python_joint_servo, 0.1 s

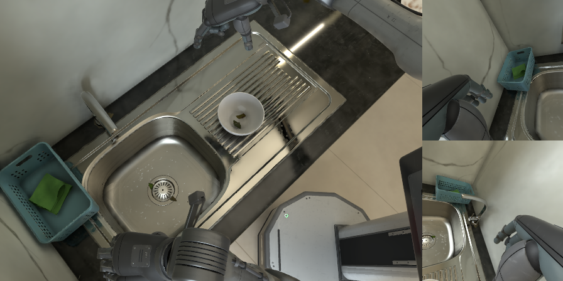R joints 35 63 125 63 -104 40, 568 -426 547, -1 0 -100, 100 1 -1, 75, tips 18 -9 148, 18 115 149, 7 52 88, -12 48 79, -26 47 72. L joints 54 -9 100 -13 -115 12, 707 48 489, 0 0 -100, -100 0 0, 114, tips 18 13 147, 25 -124 148, 5 -124 149, -15 -125 145, -33 -123 122. Torso joints 819. Camera 599 69 1201, -2 -35 -94, -100 -4 4
right.servo_j([0.613, 1.106, 2.174, 1.100, -1.814, 0.692])
right.gripper.move(0.075)
right.move_thumb(0.018, -0.009, 0.148)
right.move_index(0.018, 0.115, 0.149)
right.move_middle(0.007, 0.052, 0.088)
right.move_ring(-0.012, 0.048, 0.079)
right.move_little(-0.026, 0.047, 0.072)
left.servo_j([0.942, -0.166, 1.751, -0.234, -2.011, 0.207])
left.gripper.move(0.114)
left.move_thumb(0.018, 0.013, 0.147)
left.move_index(0.025, -0.124, 0.148)
left.move_middle(0.005, -0.124, 0.149)
left.move_ring(-0.015, -0.125, 0.145)
left.move_little(-0.033, -0.123, 0.122)
torso.move(0.819)

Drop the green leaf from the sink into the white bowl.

right.servo_j([0.617, 0.957, 2.129, 0.983, -1.876, 0.554])
right.gripper.move(0.062)
right.move_thumb(0.018, 0.001, 0.148)
right.move_index(0.018, 0.106, 0.149)
right.move_little(-0.025, 0.047, 0.071)
left.servo_j([0.939, -0.163, 1.754, -0.228, -2.005, 0.211])
